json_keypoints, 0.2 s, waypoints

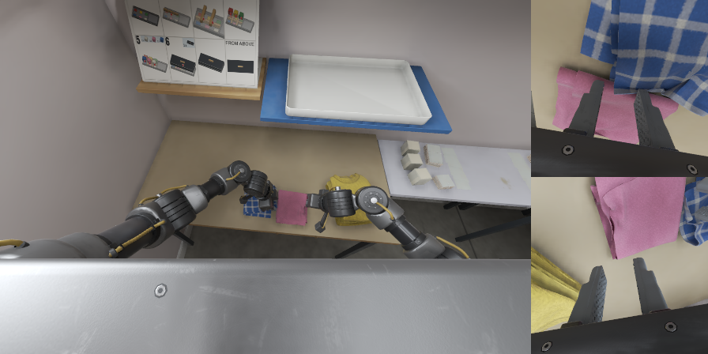R 422 -186 890, 38 13 -91, 10 98 19, 30. L 452 -34 804, 2 -33 -94, 100 2 1, 34. Base. Head 0 60. Camera 117 0 1620, 50 0 -87, 0 -100 0
{"right": {"points": [376.3, -202.5, 999.7, 419.9, -210.7, 885.4, 424.9, -161.9, 894.7]}, "left": {"points": [449.9, 5.7, 916.9, 478.7, -33.2, 803.8, 425.1, -34.3, 803.3]}, "base": [0.0, 0.0, 0.000], "head": [0.001, 1.048]}

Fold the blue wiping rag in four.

{"right": {"points": [376.0, -202.7, 999.6, 420.0, -210.6, 885.5, 424.8, -161.8, 894.9]}, "left": {"points": [449.7, 2.4, 895.6, 479.6, -35.0, 782.3, 426.0, -34.5, 780.7]}, "base": [-0.2, 0.0, 0.000], "head": [0.001, 1.043]}
